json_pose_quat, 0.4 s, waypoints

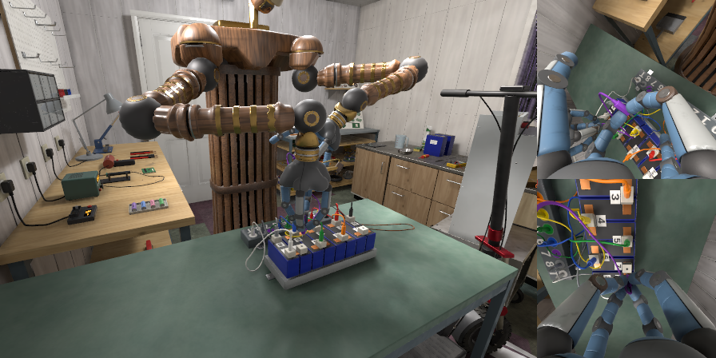R 664 -132 183, 0 0 -100, 71 -71 0, 6, tips 0 -10 179, 18 0 179, 0 15 179, -9 1 178. L 472 -35 292, -12 -70 -71, -98 19 -2, 6, tips 0 13 161, 115 0 177, 0 -13 161, -119 0 176. Base. Camera 1189 -501 529, -84 42 -33, 45 90 1
{"right": {"position": [0.664, -0.132, 0.183], "rotation": [0.002, 0.923, 0.384, -0.001], "gripper": 0.006, "thumb": [0.000, -0.010, 0.179], "index": [0.018, 0.000, 0.179], "middle": [0.000, 0.015, 0.179], "ring": [-0.009, 0.001, 0.178]}, "left": {"position": [0.472, -0.035, 0.292], "rotation": [0.288, 0.586, -0.715, 0.250], "gripper": 0.006, "thumb": [0.000, 0.013, 0.161], "index": [0.115, 0.000, 0.177], "middle": [0.000, -0.013, 0.161], "ring": [-0.119, 0.000, 0.176]}, "base": [0.000, 0.000, 0.000]}

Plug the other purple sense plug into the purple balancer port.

{"right": {"position": [0.663, -0.131, 0.158], "rotation": [-0.001, 0.923, 0.384, 0.002], "gripper": 0.000, "thumb": [0.000, 0.004, 0.171], "index": [-0.003, 0.000, 0.166], "middle": [0.000, -0.007, 0.166], "ring": [0.009, 0.000, 0.166]}, "left": {"gripper": 0.000, "thumb": [0.000, 0.005, 0.155], "middle": [0.000, -0.001, 0.152]}}
